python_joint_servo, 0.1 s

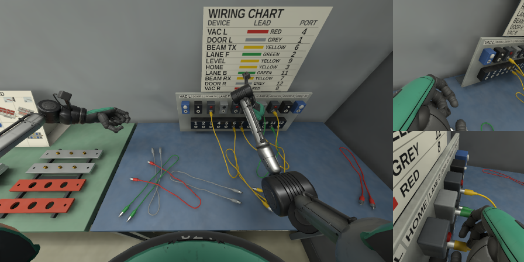R joints 37 4 -14 80 -28 -98 111, 611 -267 176, 51 2 -86, -14 -99 -10, 12, tips 17 28 106, 17 66 108, 6 43 72, -10 41 62, -22 41 55. L joints 25 65 -24 86 117 -61 -2, 482 290 216, -22 -73 -65, -97 24 5, 11, tips 17 -28 106, 17 -66 108, 6 -43 74, -10 -40 66, -22 -39 60. Torso joints 385. Base. Head 0 45. Camera 89 0 595, 70 0 -72, 0 -100 0
right.servo_j([0.646, 0.067, -0.237, 1.393, -0.491, -1.718, 1.944])
right.gripper.move(0.012)
right.move_thumb(0.017, 0.028, 0.106)
right.move_index(0.017, 0.066, 0.108)
right.move_middle(0.006, 0.043, 0.072)
right.move_ring(-0.010, 0.041, 0.062)
right.move_little(-0.022, 0.041, 0.055)
left.servo_j([0.437, 1.126, -0.423, 1.510, 2.050, -1.057, -0.037])
left.gripper.move(0.011)
left.move_thumb(0.017, -0.028, 0.106)
left.move_index(0.017, -0.066, 0.108)
left.move_middle(0.006, -0.043, 0.074)
left.move_ring(-0.010, -0.040, 0.066)
left.move_little(-0.022, -0.039, 0.060)
torso.move(0.385)
base.move(0.000, 0.000, 0.000)
head.move(-0.002, 0.784)

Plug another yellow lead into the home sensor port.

right.servo_j([0.646, 0.068, -0.236, 1.397, -0.491, -1.721, 1.941])
right.gripper.move(0.011)
right.move_thumb(0.017, 0.028, 0.107)
right.move_middle(0.006, 0.044, 0.074)
right.move_ring(-0.010, 0.041, 0.064)
right.move_little(-0.021, 0.038, 0.058)
head.move(-0.001, 0.782)
